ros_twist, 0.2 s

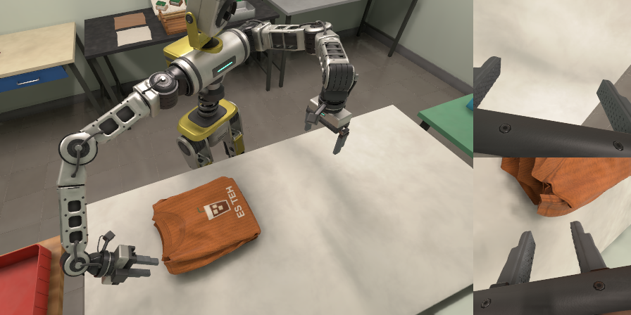R 303 -590 111, 45 54 -71, 17 73 66, 42. L 513 -14 351, 3 1 -100, -95 30 -3, 110. Base. Camera 675 -566 912, -43 46 -78, 76 65 -4

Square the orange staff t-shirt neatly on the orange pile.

right_twist: {linear: {x: 0.013, y: 0.010, z: 0.019}, angular: {x: -0.36, y: -0.06, z: 0.44}}
right_gripper: {position: 0.042}
left_twist: {linear: {x: 0.000, y: 0.000, z: 0.000}, angular: {x: 0.00, y: 0.00, z: 0.00}}
left_gripper: {position: 0.110}
cmd_vel: {linear: {x: 0.000, y: 0.000}, angular: {z: 0.00}}
